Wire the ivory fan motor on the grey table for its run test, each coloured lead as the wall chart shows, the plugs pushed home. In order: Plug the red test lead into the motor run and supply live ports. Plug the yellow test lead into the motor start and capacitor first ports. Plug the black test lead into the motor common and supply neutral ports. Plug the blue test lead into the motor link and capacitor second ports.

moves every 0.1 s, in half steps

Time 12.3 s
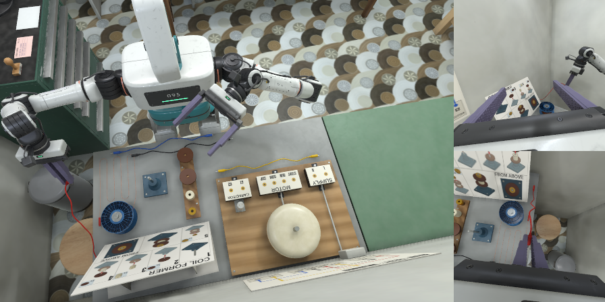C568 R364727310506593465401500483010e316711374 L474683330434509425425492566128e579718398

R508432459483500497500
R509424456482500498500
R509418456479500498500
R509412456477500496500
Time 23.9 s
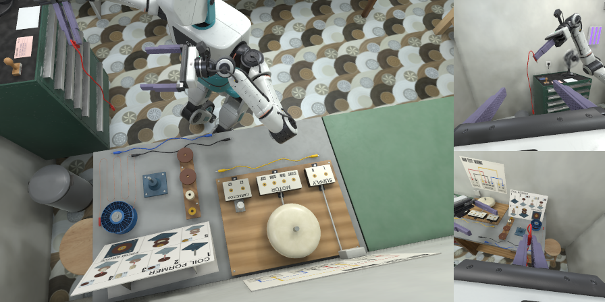C568 R384667402523560424404500471010e365689498 L434683393400509502501492600128e551718357

R503500500 L503500500 B500500564
R501500499 B500500569
B500500573
B500500576
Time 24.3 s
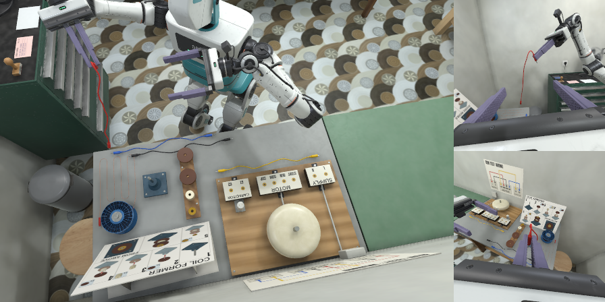C568 R404667381539560430413500451010e364689471 L454683384402509480479492597128e576718372

B500500579
L501500499 B500500580
B500500579
B500500576
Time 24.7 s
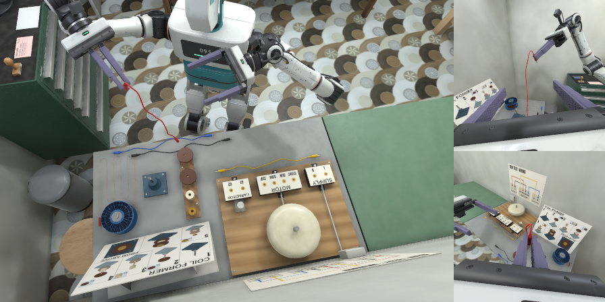C568 R430667363555560442427500431010e369689441 L479683378410509457456492590128e599718397

R500500500 B500500574
B500500570
B500500565
B500500558
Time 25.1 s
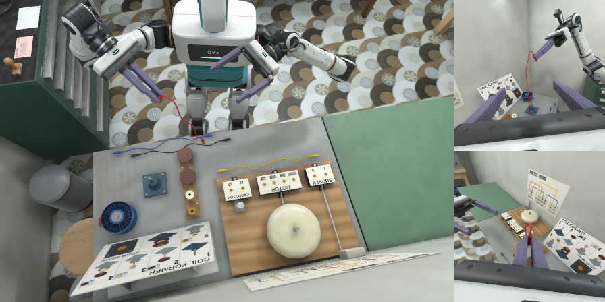C568 R456667354566560455443500418010e380689416 L500683378421509439438492578128e614718423

L497500500 B500500551
R497500500 B500500544
B500500535
B500500526
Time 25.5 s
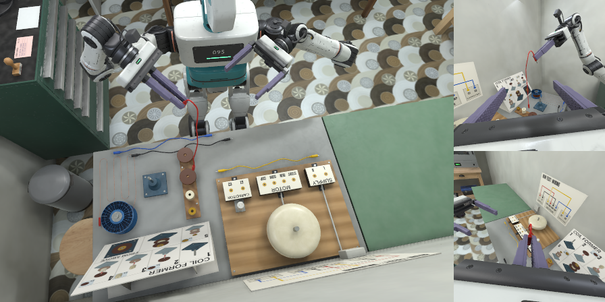C568 R472667350571560463454500411010e390689402 L513683380429509430429492570128e621718440

B500500516
R496500501 L497500500 B500500507
hold
hold
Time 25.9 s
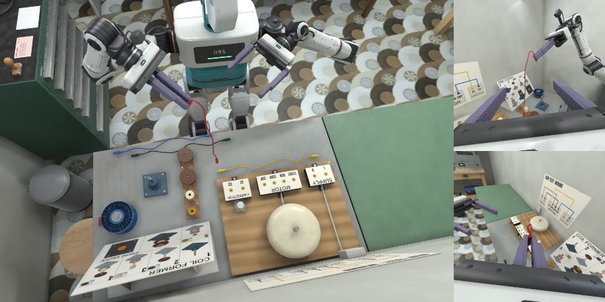C568 R474667350572560465456500410010e392689399 L514683381431509428428492569128e622718444

hold
hold
hold
hold
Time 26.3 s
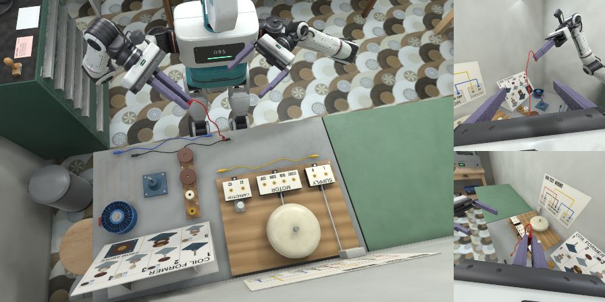C568 R474667350572560465456500410010e392689399 L514683381431509428428492569128e622718444

hold
hold
hold
hold
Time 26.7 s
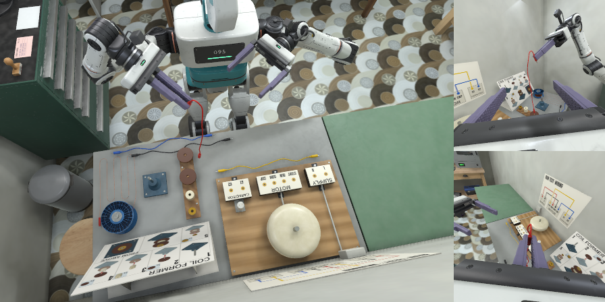C568 R474667350572560465456500410010e392689399 L514683381431509428428492569128e622718444

hold
hold
hold
hold
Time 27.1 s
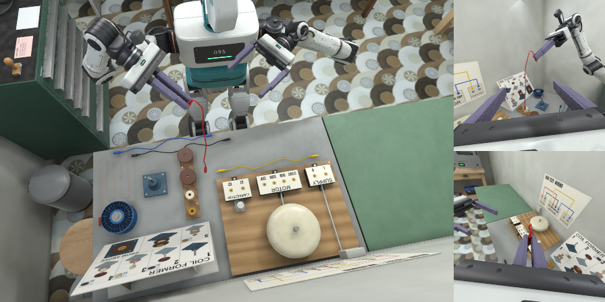C568 R474667350572560465456500410010e392689399 L514683381431509428428492569128e622718444

hold
hold
hold
hold
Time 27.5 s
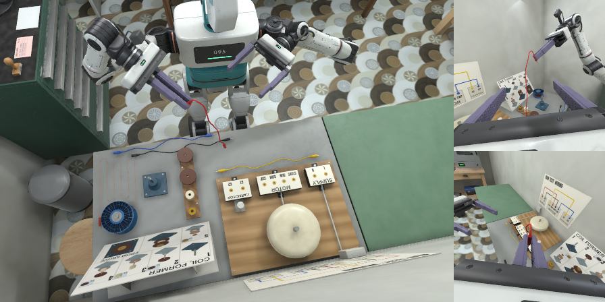C568 R474667350572560465456500410010e392689399 L514683381431509428428492569128e622718444

hold
hold
hold
hold
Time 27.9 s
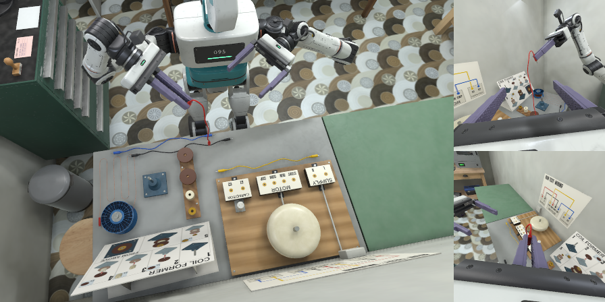C568 R474667350572560465456500410010e392689399 L514683381431509428428492569128e622718444

hold
hold
hold
hold
